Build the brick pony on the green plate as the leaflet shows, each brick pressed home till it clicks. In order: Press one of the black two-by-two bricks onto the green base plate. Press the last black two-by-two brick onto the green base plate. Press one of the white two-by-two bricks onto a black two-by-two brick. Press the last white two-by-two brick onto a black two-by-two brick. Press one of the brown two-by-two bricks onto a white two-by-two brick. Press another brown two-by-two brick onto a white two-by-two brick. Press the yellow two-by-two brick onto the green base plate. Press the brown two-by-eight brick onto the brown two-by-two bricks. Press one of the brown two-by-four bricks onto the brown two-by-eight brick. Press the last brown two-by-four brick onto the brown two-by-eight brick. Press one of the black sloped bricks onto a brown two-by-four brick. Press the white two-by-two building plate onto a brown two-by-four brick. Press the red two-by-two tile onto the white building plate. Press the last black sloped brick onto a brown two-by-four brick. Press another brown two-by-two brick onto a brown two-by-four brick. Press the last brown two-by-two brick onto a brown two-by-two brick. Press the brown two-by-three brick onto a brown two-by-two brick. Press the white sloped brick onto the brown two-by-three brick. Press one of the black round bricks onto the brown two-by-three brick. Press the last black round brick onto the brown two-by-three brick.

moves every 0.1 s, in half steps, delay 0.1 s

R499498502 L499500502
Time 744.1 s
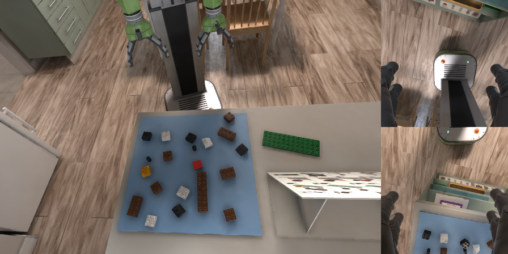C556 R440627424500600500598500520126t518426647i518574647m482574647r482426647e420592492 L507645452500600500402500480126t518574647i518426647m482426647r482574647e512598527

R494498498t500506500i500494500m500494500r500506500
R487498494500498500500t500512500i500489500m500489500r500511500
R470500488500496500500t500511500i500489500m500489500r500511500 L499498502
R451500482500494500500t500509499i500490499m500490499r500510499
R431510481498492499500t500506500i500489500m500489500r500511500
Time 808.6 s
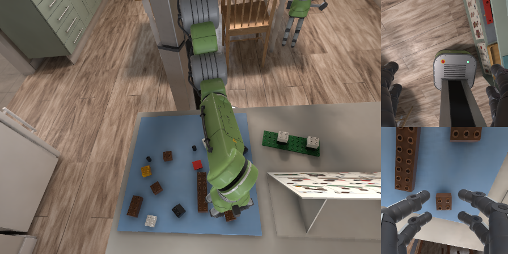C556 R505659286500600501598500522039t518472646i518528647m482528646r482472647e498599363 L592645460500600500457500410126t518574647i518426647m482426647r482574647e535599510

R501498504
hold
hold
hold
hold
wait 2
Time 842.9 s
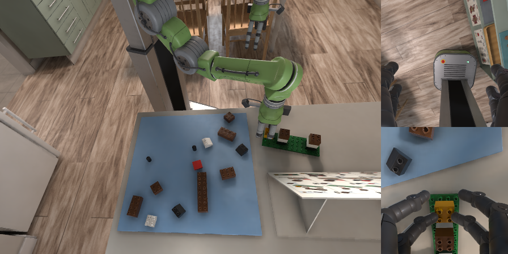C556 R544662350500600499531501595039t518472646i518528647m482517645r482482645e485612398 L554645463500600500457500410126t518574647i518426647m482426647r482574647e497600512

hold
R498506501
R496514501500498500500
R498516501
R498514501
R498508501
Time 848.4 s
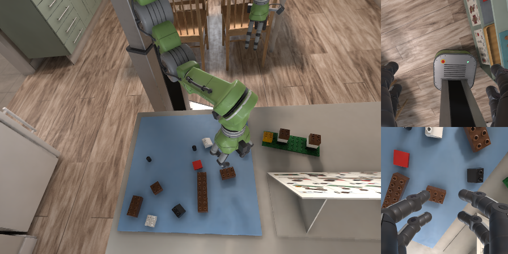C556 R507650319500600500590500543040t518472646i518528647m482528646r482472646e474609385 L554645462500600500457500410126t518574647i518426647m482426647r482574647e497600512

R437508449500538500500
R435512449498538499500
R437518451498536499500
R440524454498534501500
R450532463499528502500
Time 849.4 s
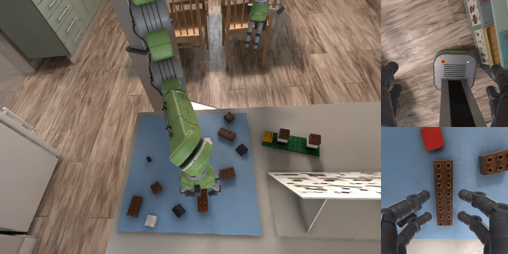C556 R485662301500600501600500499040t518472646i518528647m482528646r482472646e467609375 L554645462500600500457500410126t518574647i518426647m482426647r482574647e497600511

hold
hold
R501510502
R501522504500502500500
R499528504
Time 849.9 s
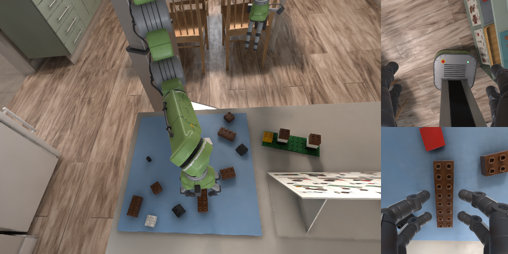C556 R486664301500600500600500499040t518472646i518528647m482528646r482472646e467609375 L554645462500600500457500410126t518574647i518426647m482426647r482574647e497600511

R499530504
R499524504
R499516504
R499506502
R499502504
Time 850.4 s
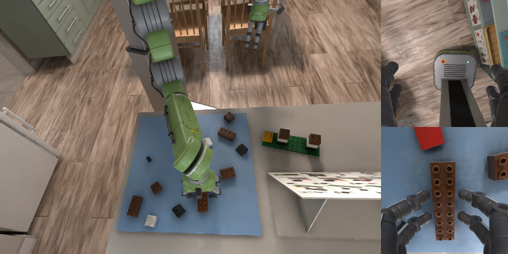C556 R486670301500600501600500499040t518472646i518528647m482528646r482472646e466610376 L554645462500600500457500410126t518574647i518426647m482426647r482574647e497600511

hold
hold
Rt500502500i500497500m500498500r500502500
Rt500505500i500495500m500495500r500508500
Ri500495500r500510500
Rt500505500i500495500m500495500r500505500
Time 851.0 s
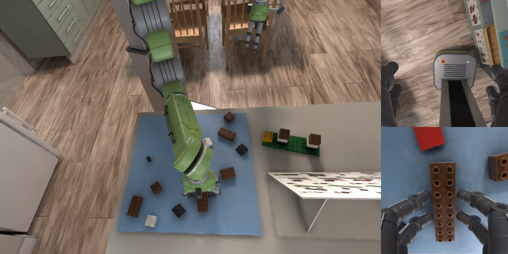C556 R486670301500600500600500499031t518477646i518524647m482524646r482478647e466610376 L554645462500600500457500410126t518574647i518426647m482426647r482574647e497600511

Rt500505500i500495500m500499500r500499500
Rt500501500i500499500r500502500
Rt500512496i500482494m500482494r500520493
Rt500524489i500466483m500465484r500535483
Rt500531483i500456473m500456474r500543473
Rt500530484i500457474
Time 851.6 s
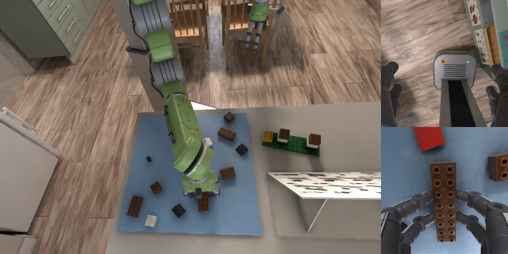C556 R486670301500600500600500499025t518480646i518521646m482522646r482481646e466610376 L554645462500600500457500410126t518574647i518426647m482426647r482574647e497600511

Rr500542475
Rm500457475
hold
R499496502
R499488502
R501476504
R506460510498496499500
R512444516500492500500
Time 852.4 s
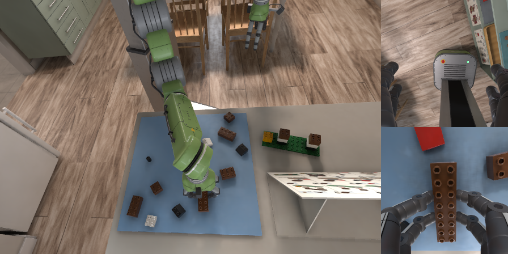C556 R486667301500600500600500499025t518481646i518521646m482522646r482481646e467610377 L554645462500600500457500410126t518574647i518426647m482426647r482574647e497600511

R529430529500484500500
R545428539500476500500
R557438549502468501500
R563452551502464501500
R565466549502464501500
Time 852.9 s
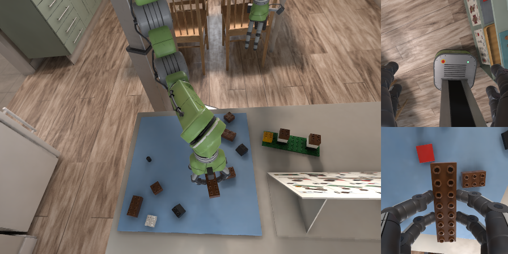C556 R496651311500600499598500520025t518481646i518521646m482522646r482481646e471609381 L554645462500600500457500410126t518574647i518426647m482426647r482574647e497600511

R564478545502464501500
R565484541502464501500
R568488538500464500500
R570494534500464500500
R572496532500464500500
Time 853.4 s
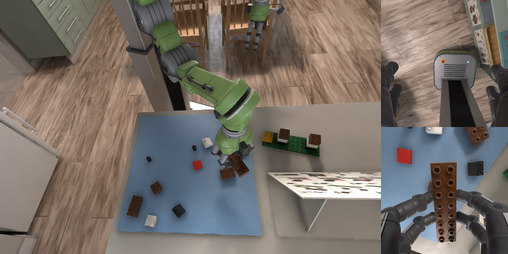C556 R514646321500600499586501551025t518481646i518521646m482522646r482481646e478607385 L554645462500600500457500410126t518574647i518426647m482426647r482574647e497600511

R575496529500464500500
R578498526501464498500
R583500523501464498500
R585500521500464500500
R592500521501464498500
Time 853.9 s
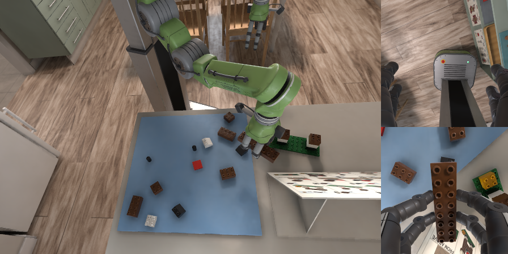C556 R536646328499600500564501576025t518481646i518521646m482522646r482481646e489603384 L554645462500600500457500410126t518574647i518426647m482426647r482574647e497600512

R596502520501464498500
R594502520499466498500
R588502518499470498500
R574506516499476498500
R556506513499482498500
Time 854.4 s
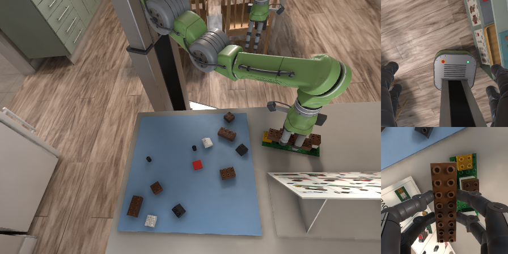C556 R561648333499600500538500592025t518481646i518521646m482522646r482481646e504594382 L554645462500600500457500410126t518574647i518426647m482426647r482574647e497600512

R535506510499488498500
R517506505499494498500
R505504504
hold
hold
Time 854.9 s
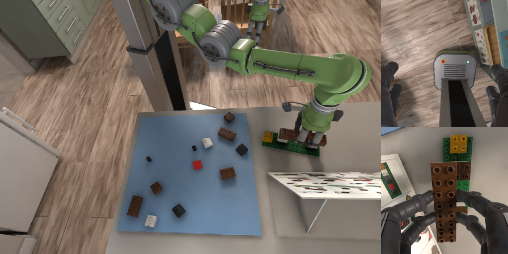C556 R568650334500600500531500595025t518481646i518521646m482522646r482481646e507592382 L554645463500600500457500410126t518574647i518426647m482426647r482574647e497600512

R502500509
R505502518
R508502525
R509502527501502498500
R507506527
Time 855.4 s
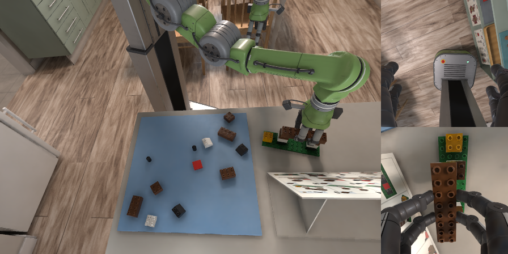C556 R569650337500600500531500595025t518481646i518521646m482522646r482481646e507594384 L554645462500600500457500410126t518574647i518426647m482426647r482574647e497600512

R504506522502500501500
R503506511
R501508504
R498510501
R498510501
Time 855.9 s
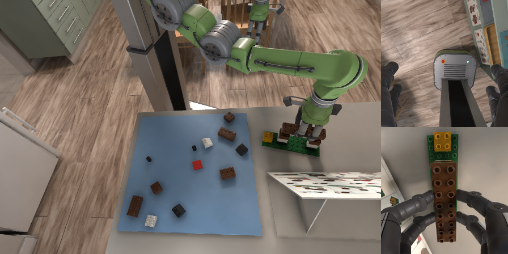C556 R571653341500600501531499595025t518481646i518521646m482522646r482481646e508594385 L554645463500600500457500410126t518574647i518426647m482426647r482574647e497600512

R498508501
R498504501
hold
hold
hold
